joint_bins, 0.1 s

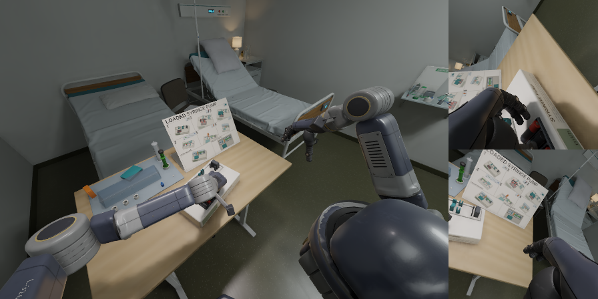R joints 91 70 -46 106 77 -99 1, 381 -450 1159, 0 0 -100, 100 0 0, 96, tips 15 -12 123, 21 106 124, 4 106 125, -13 107 122, -28 104 102. L joints -5 68 -89 79 33 -61 25, 481 -169 946, 33 17 -93, -47 88 0, 33, tips 15 -19 125, 23 -67 125, 6 -67 126, -10 -40 63, -22 -39 57. Torso joints 643. Base. Head -26 40. Camera 110 -39 1514, 68 -33 -65, -44 -90 0

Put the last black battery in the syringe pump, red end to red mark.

128 128 128 128 128 128 128 255 128 128 128 128 128 128 128 128 128 128 128 128 128 128 128 128 128 128 128 128 128 128 71 128 128 128 128 128 128 128 128 128 128 128 129 128 128 128 128 128 128 128 128 128
